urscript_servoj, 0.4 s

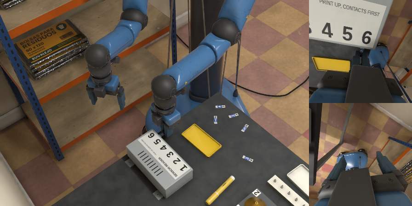R joints 2 17 98 0 -114 -2, 523 -233 75, 0 0 -100, 0 -100 0, 94. L joints -25 30 68 0 -98 -11, 562 -12 28, 0 0 -100, -59 -81 0, 9. Torso joints 695. Camera 1321 238 1137, -60 -23 -77, -28 96 -7
servoj([0.0381, 0.2881, 1.7065, -0.0002, -1.9949, -0.0381]) # right
rq_move(0) # right
servoj([-0.4422, 0.5232, 1.1898, -0.0017, -1.7147, -0.1846]) # left
rq_move(230) # left
set_torso([0.695])

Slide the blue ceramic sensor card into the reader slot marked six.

servoj([0.0378, 0.2882, 1.7057, 0.0000, -1.9942, -0.0376]) # right
servoj([-0.4430, 0.5458, 1.1538, -0.0018, -1.7006, -0.1843]) # left
rq_move(238) # left
